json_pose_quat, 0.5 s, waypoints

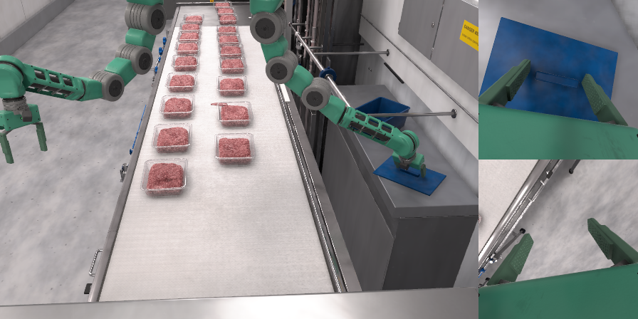R 601 -405 1303, 18 9 -98, 94 -32 14, 104. L -73 842 972, -53 29 -80, 48 88 0, 98. Base. Camera 1580 470 2000, -82 -18 -54, -21 98 0
{"right": {"position": [0.601, -0.405, 1.303], "rotation": [0.015, 0.807, 0.581, 0.101], "gripper": 0.104}, "left": {"position": [-0.073, 0.842, 0.972], "rotation": [0.309, -0.236, -0.918, -0.080], "gripper": 0.098}, "base": [0.000, 0.000, 0.000]}

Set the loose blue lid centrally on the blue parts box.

{"left": {"position": [-0.073, 0.841, 0.972], "gripper": 0.049}}
